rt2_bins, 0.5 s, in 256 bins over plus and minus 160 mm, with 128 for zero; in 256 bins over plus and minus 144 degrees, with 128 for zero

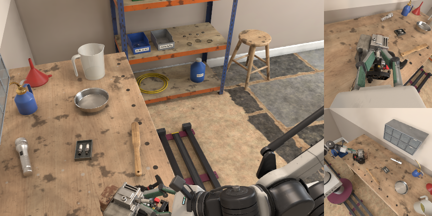R 499 -139 184, 66 -59 -47, -50 -81 31, 20. Camera 583 284 863, -22 -73 -65, -96 29 0

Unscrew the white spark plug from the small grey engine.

0 128 128 128 171 110 93 214
